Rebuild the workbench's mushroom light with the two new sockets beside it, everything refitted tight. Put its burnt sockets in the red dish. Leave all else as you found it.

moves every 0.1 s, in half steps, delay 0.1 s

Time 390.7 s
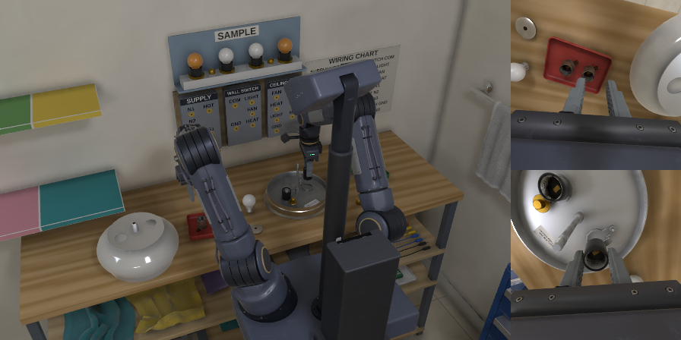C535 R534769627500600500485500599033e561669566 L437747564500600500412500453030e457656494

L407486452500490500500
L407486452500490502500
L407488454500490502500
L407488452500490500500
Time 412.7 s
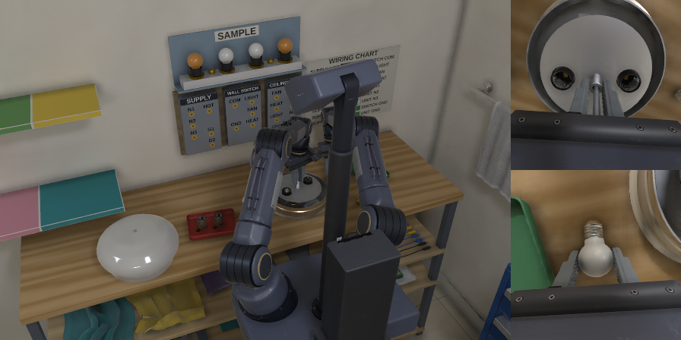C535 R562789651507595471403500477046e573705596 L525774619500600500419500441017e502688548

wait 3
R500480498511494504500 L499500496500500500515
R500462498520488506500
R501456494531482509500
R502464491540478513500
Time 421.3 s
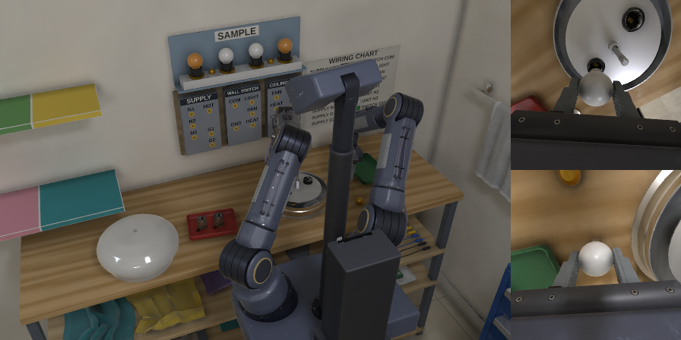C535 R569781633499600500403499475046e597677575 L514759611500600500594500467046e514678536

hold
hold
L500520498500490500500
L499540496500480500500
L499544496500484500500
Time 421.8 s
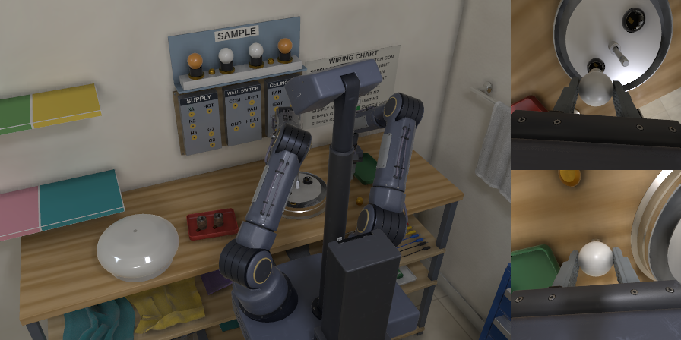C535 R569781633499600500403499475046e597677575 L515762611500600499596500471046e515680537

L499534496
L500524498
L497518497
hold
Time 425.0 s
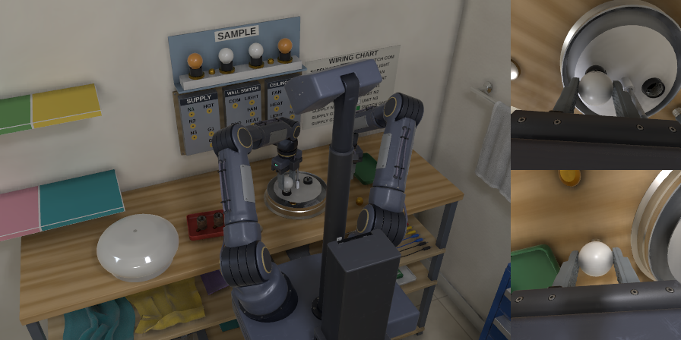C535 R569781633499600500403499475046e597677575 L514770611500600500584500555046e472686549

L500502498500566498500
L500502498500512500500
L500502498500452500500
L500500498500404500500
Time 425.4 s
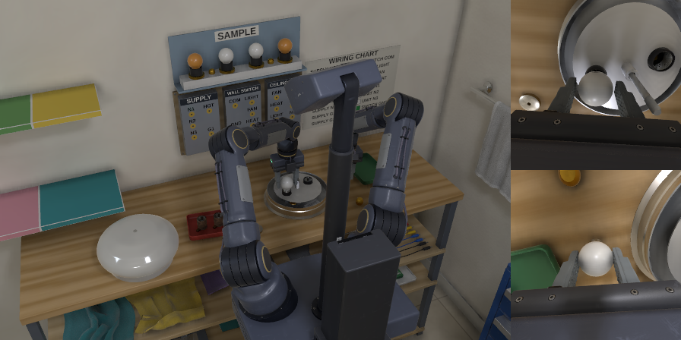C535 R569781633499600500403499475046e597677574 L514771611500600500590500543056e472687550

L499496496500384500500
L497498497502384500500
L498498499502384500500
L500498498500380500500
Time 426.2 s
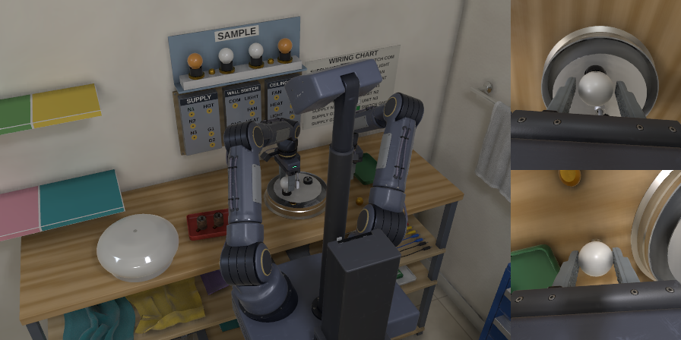C535 R569781633499600500403499475046e597677574 L515771611500600500439500579056e483681546

L497498497500382500500
L500500498500380500500
L500500498500380500500
L500498498500380500500
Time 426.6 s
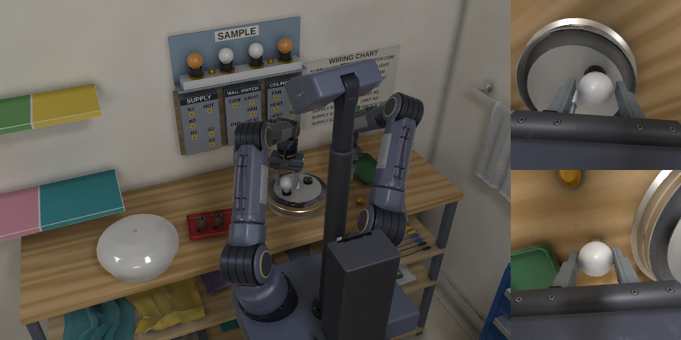C535 R569781633499600500403499475046e597677575 L514771611500600500400500503056e490679544

L499498496500380500500e543498490
L499498496500380500500
L500498498500382500500
L500498498500382500500
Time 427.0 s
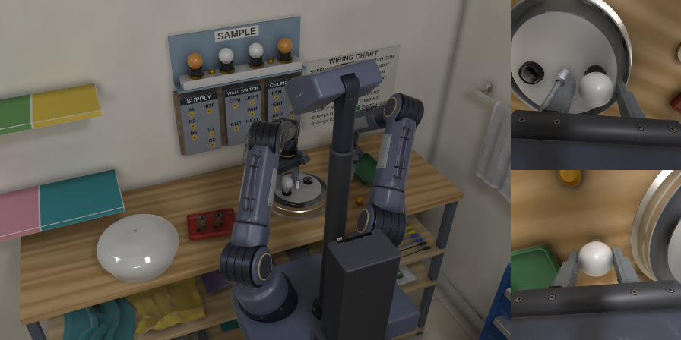C535 R569781633499600500403499475046e597677574 L515771611500600500436500423056e499678542

L497500497500382500500
L497498497500384500500
L500498498500382502500
L500500498500384502500
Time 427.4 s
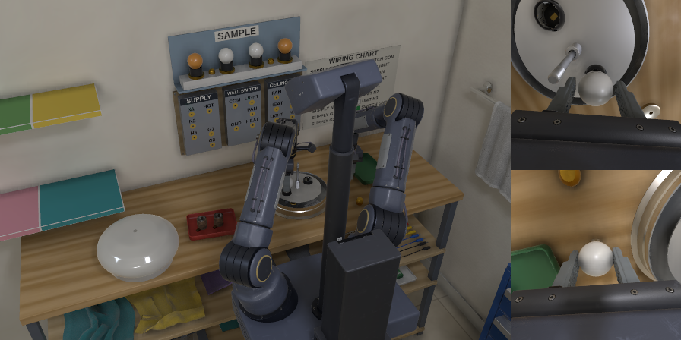C535 R569781633499600500403499475046e597677574 L514771611500600499520499402056e507679540

L499500496502382500500
L499498496502390500487
L500498498500436500500
hold
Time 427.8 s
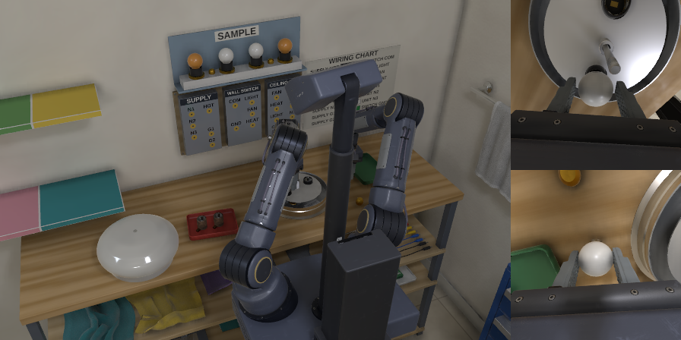C535 R569781633499600500403499475046e597677574 L515771611500600500580500439052e513681539

L498498499500500500500
hold
hold
hold
hold
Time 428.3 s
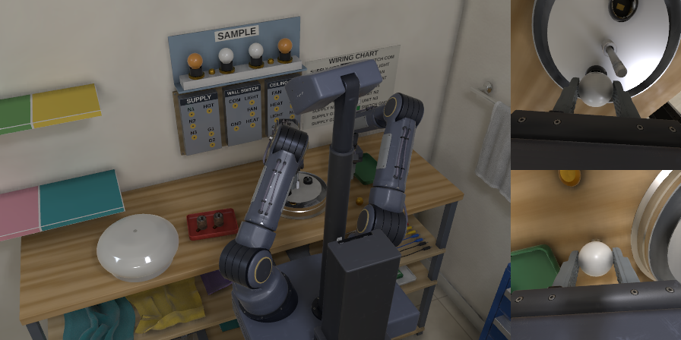C535 R569781633499600500403499475046e597677574 L514771611500600500580500439046e513681539

hold
hold
L499498496
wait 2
L497498497500550500500
L497498497500600500500
L497498497500618500500
L497498497500616500500
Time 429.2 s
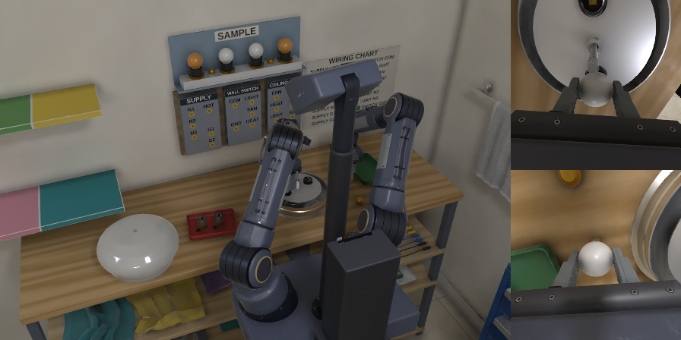C535 R569781633499600500403499475046e597677574 L514771611500600500532500405046e508679540

L497498497500616500500
L497498497500620500500
L497498497500618500500
L497498497500620498500
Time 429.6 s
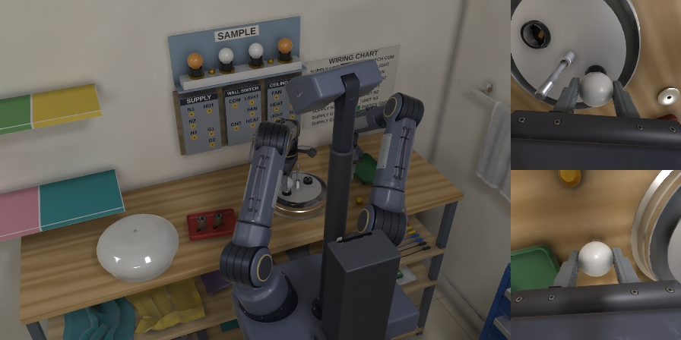C535 R569781633499600500403499475046e597677574 L514771611499600500447500415046e500678541

L497498497500618498500
L497498497500618500500
L497498497500618500500
L499498496500618500500
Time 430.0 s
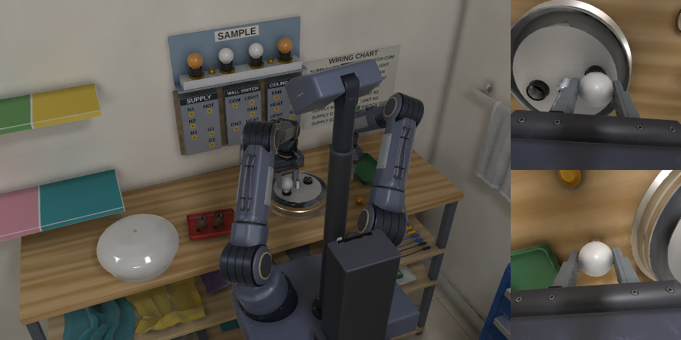C535 R569781633499600500403499475046e597677574 L514771611500600500401500488046e492679543

L499498496500618500500
L500498498500618500500
L499498496500618500500
L499498496500620500500
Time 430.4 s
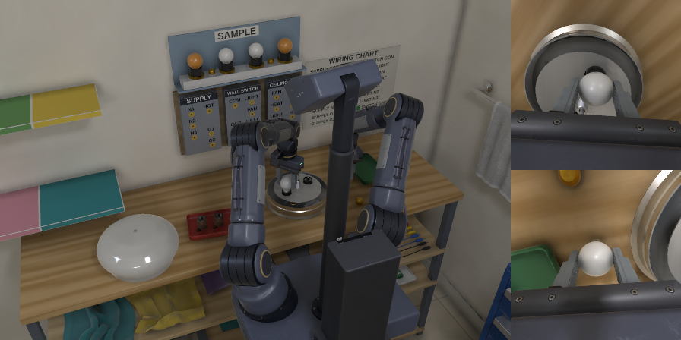C535 R569781633499600500403499475046e597677574 L514771611500600500428500570046e484680545

L499498496500620500500
L500498498500620500500
L499498496500620500500
L499498496500618500500
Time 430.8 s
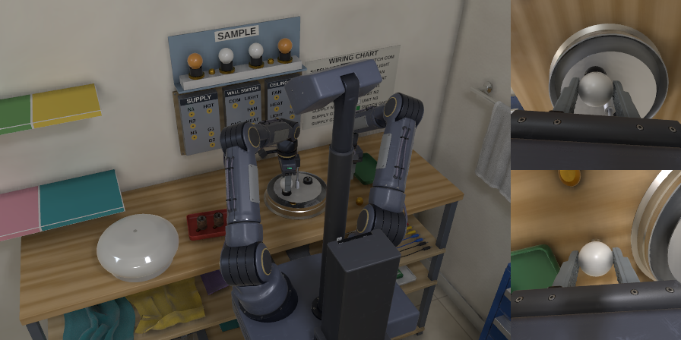C535 R569781633499600500403499475046e597677574 L514771611500600500510500600046e478683547

L499498496500618500500
L499498496500620500500
L499498496500620500500
L499498496498610500510
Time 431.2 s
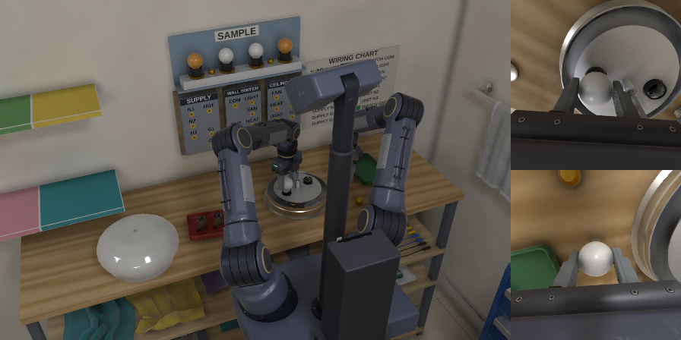C535 R569781633499600500403499475046e597677574 L514771611500600501584500554046e472687549

L499498496498564500500
L499498496500512500500
L499498496500450500500
L499498496500404500500
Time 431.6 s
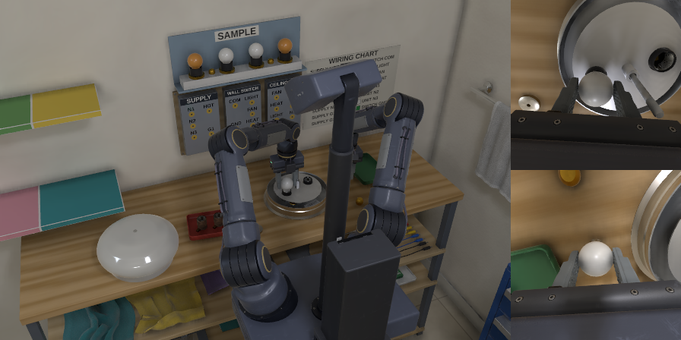C535 R569781633499600500403499475046e597677574 L514772611500600500590500544056e471687550

L500498498500386500500
L500500498500382500500
L500498498500380500500
L500498498500382500500
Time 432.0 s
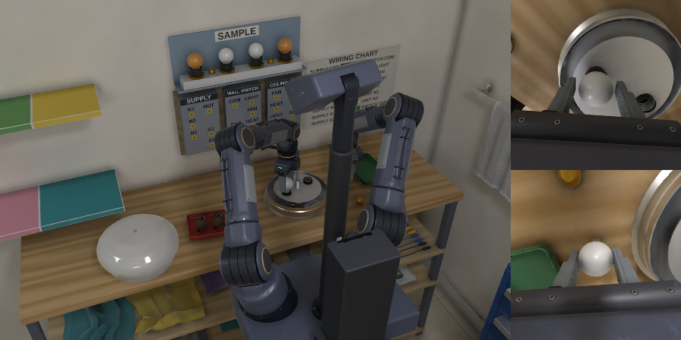C535 R569781633499600500403499475046e597677574 L514772611500600500524500597056e477684548

L498498499500382500500
L498498499502380500500
L500498498502378500500
L499498496500380500500
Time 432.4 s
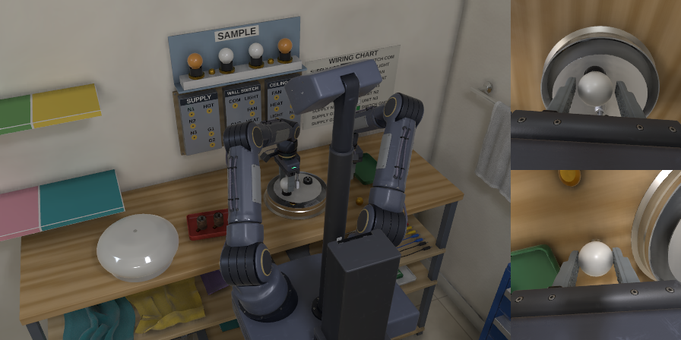C535 R569781633499600500403499475046e597677574 L514771611500600501439500580056e483681546

L499498496500380500500
L499498496500380500500
L499500496500380500500
L500500498500380500500
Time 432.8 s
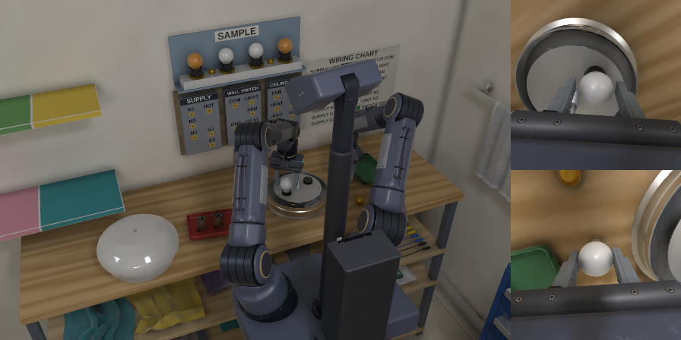C535 R569781633499600500403499475046e597677574 L514772611500600500400500503056e490679544

L498498499500380500500
L498498499500384500500
L499498496500380500500
L499498496500382500500e541502492
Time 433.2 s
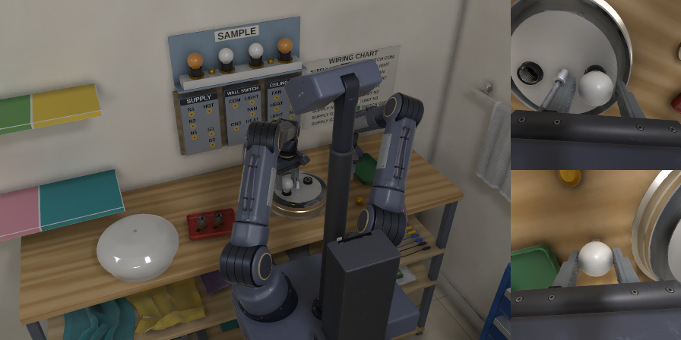C535 R569781633499600500403499475046e597677574 L514772611500600500436499423056e498679542

L499498496500382500500
L500498498502382500500
L500498498502380500500
L500500498500380500500
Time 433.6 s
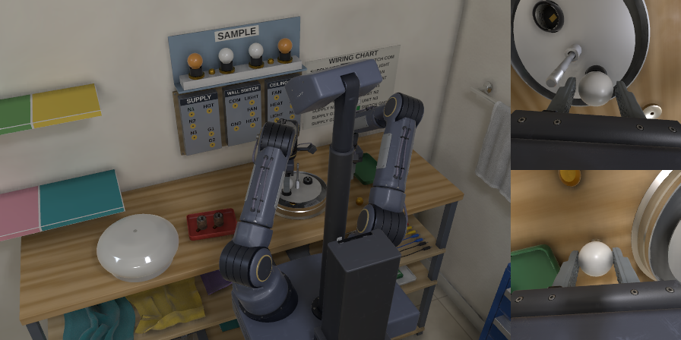C535 R569781633499600500403499475046e597677575 L514771611500600500520500402056e507679540

L497500497500382500500
L498498499500392500488
L500498498500436500500
L500498498500482500500
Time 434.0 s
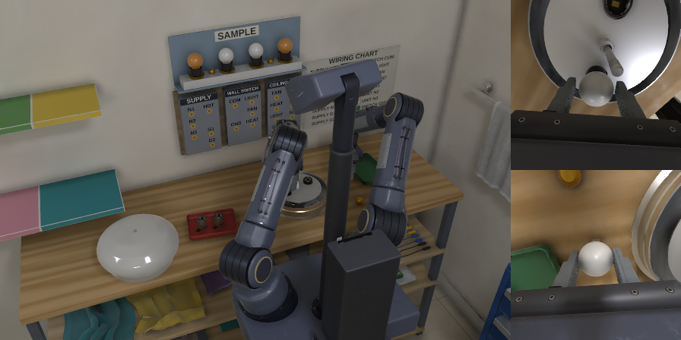C535 R569781633499600500403499475046e597677575 L514771611500600500580499440056e513681539

L499498496
hold
hold
hold
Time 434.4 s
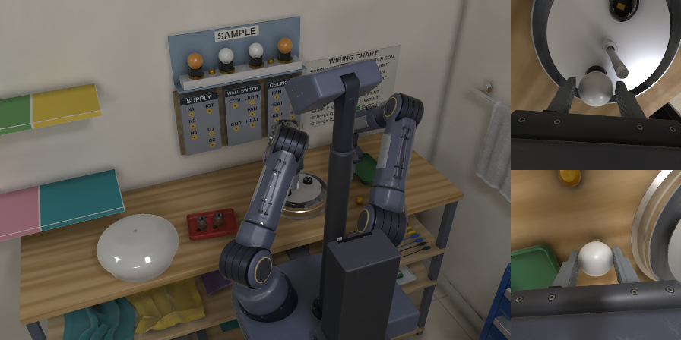C535 R569781633499600500403499475046e597677575 L514771611500600499580500440046e513681539

hold
hold
L500500498500550500500
L500500498500600500500
L498500499500616500500
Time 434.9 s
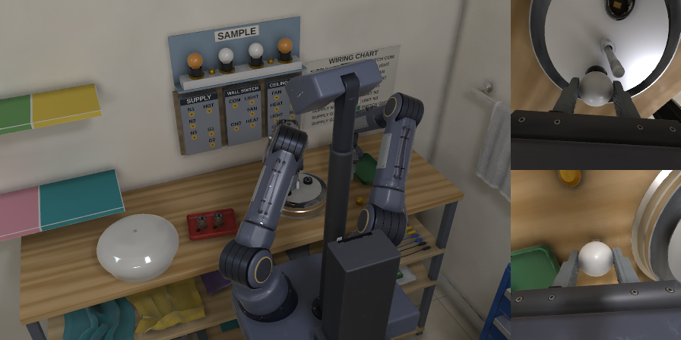C535 R569781633499600500403499475046e597677575 L514771611500600499562500421046e510680540

L498500499502616500500
L500500498500616498500
L500500498500618498500
L499500496500618500500
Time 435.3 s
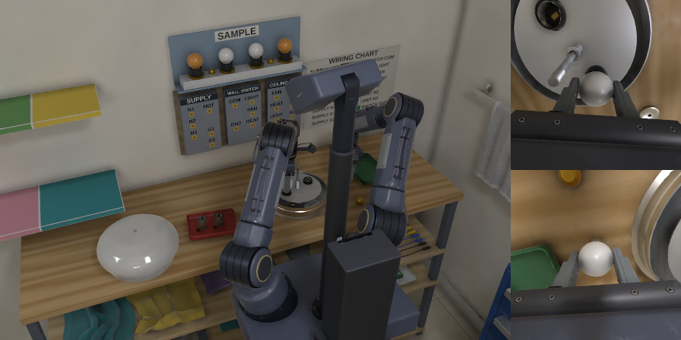C535 R569781633499600500403499475046e597677575 L514772611500600499479499402046e502679541

L500500498500618500500
L498500499500618500500
L500500498500618498500
L500500498500616498500
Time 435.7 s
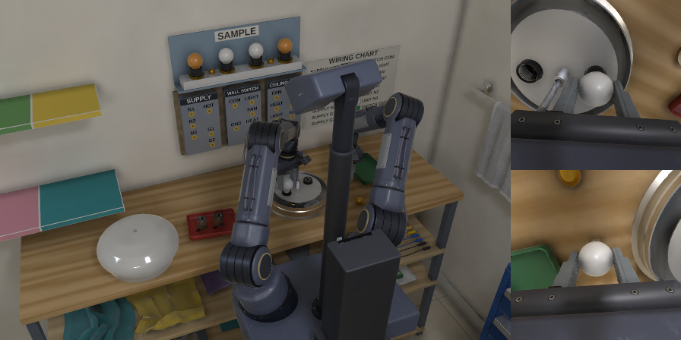C535 R569781633499600500403499475046e597677575 L514772611499600500411499455046e494679543

L500500498500616500500
L500500498502620500500
L500500498500620498500
L500500498500616498500
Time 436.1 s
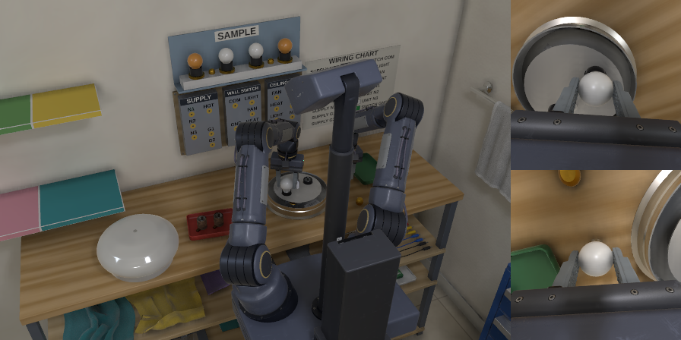C535 R569781633499600500403499475046e597677575 L514772611500600500409499541046e486680545

L500502498500616498500
L500502498500616500500
L500502498500618500500
L500502498500618498500
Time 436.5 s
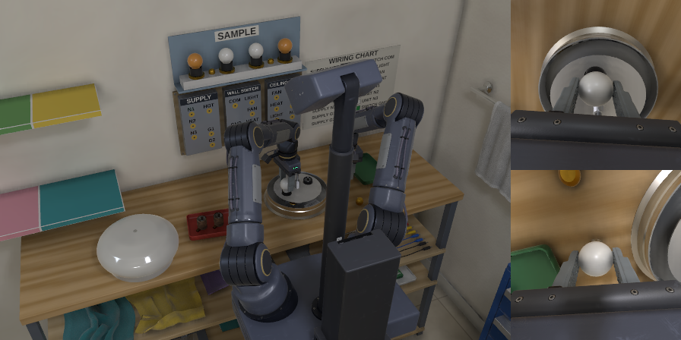C535 R569781633499600500403499475046e597677575 L514772611499600500473500596046e480683547

L500502498500618498500
L499502496500618500500
L499502496500612500500
L500502498500568500500
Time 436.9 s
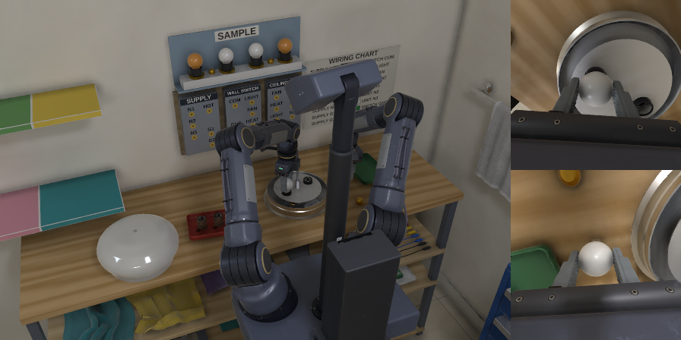C535 R569781633499600500403499475046e597677575 L514772611500600500557500582046e474686549

hold
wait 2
L499500496500502500510
hold
hold
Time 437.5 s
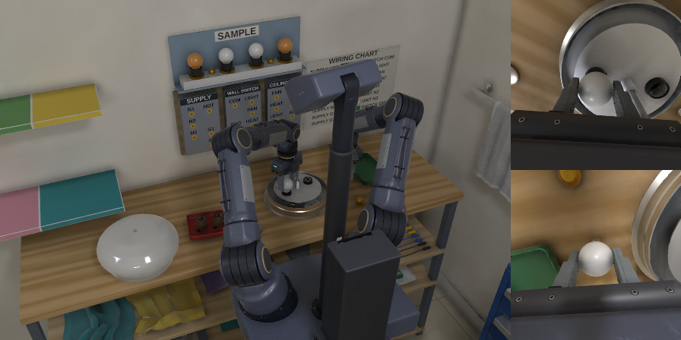C535 R569781633499600500403499475046e597677575 L514772611500600500572500569046e473686549

hold
hold
hold
R498486499500490498500
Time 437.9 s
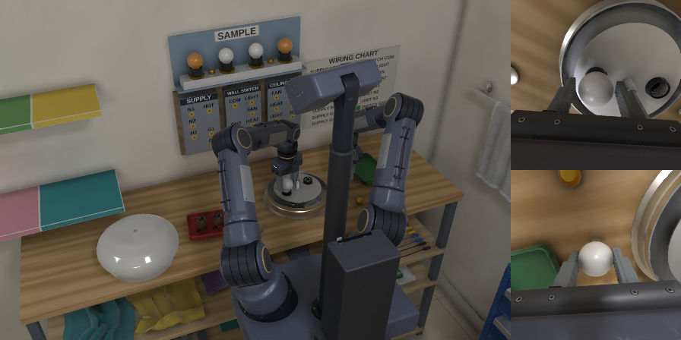C535 R569781633499600500403499475046e597677574 L514773611500600500573500569056e473686549

R498464499500470498500
R491450496500444500500
R484448493500420500500
R476452493500406500500 L500490498
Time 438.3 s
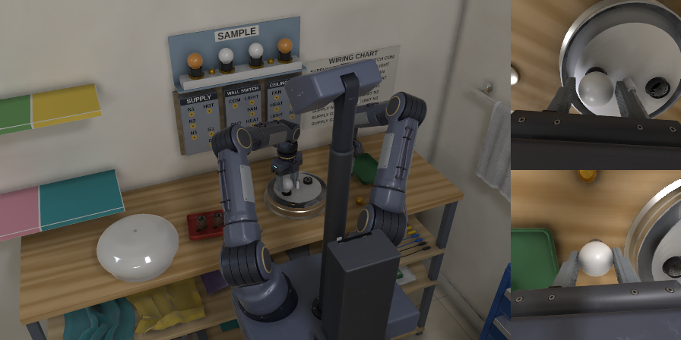C535 R567772632500600500420500440046e599674572 L514773611500600500573500569056e473686549

R468458493500400500500 L498474499
R459466491500400500500 L500458498
R455472490500400500500 L500448498
R452478489500400500500e501514514 L478448487500494498504
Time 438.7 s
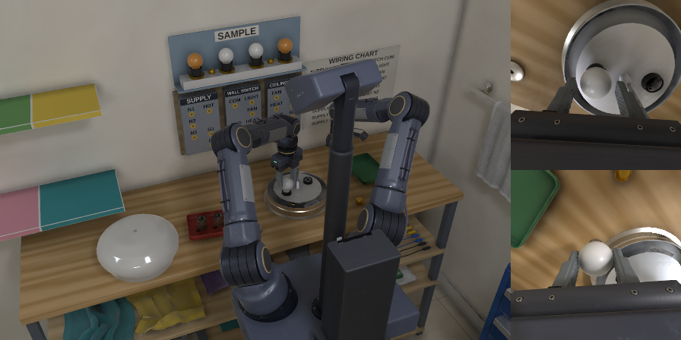C535 R559765631500600500483500401046e599674571 L514765611500600500573500569056e473684547

R450480489500400500500 L443454468497486497500
R448482490500400500500 L415464452497480495507
R448484488502402500500 L405476446497480495500
R448488488502398500500 L400484443495480495511
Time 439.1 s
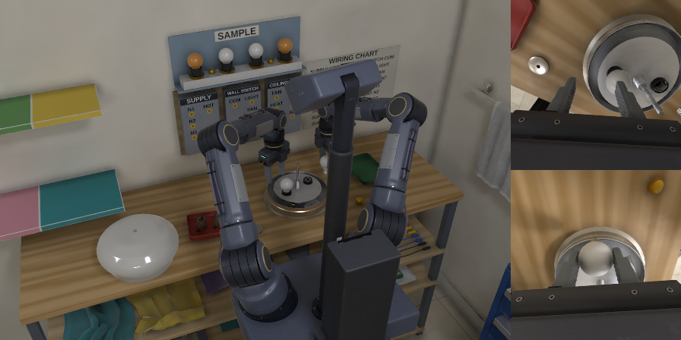C535 R548761629500600500555500417046e598677574 L499757603503600498563499577063e461676537

R448488490500398500500 L402490443495478495500
R448490490500402500500 L403494447495478495504
R450492489500404500500 L401494445495480495500
R461494491500426500500e491522523 L401494445497480495503
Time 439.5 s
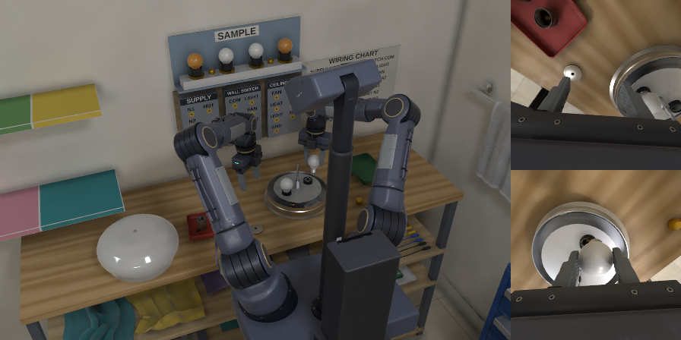C535 R537759628500600500597500477046e595681579 L477755591508600496550500587071e449670523

R483496496500466500500 L403494447497480495500
L403496445497480495504
R501498498 L403496445497478495500
L405496446497480497504
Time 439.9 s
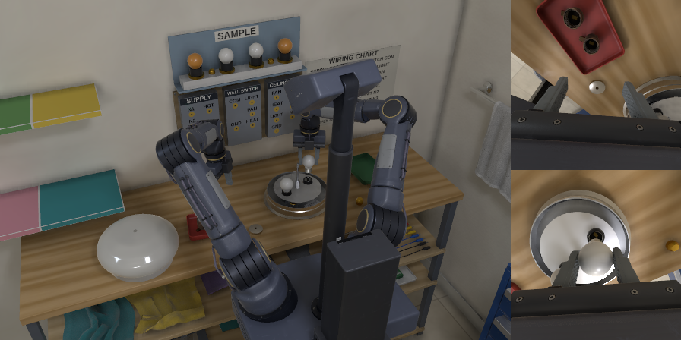C535 R535759627500600500600500492046e595683581 L456755580513599496536499593078e442667509

L401498447497480495500
L406500448499480494503
L405500446499478494500
L403498447499478494504
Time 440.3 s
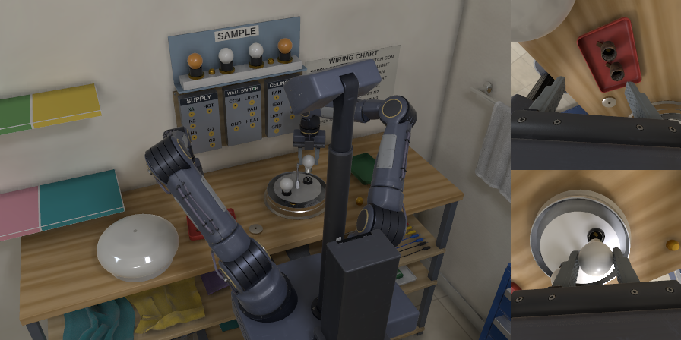C535 R534759627500600500600500492046e595683581 L434755568518598497520500598085e438666499

L403498447499480494500
L404500449499480496504
L404500449499480496500
L403502447499480494503
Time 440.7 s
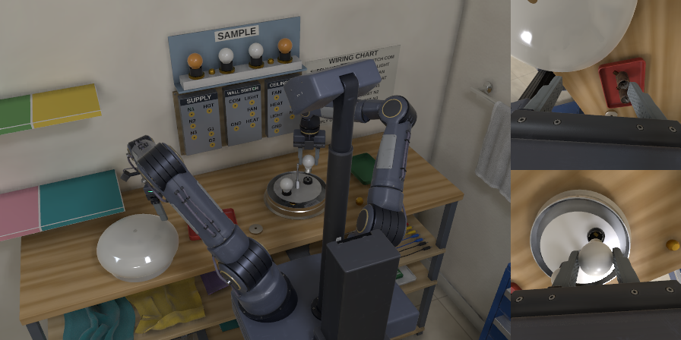C535 R534759627500600500600500492046e595683581 L413755557523597499505500600093e435667494

L403502447501478494500
L404502449501478494504
L403502447501480494500
L406506448501480496504
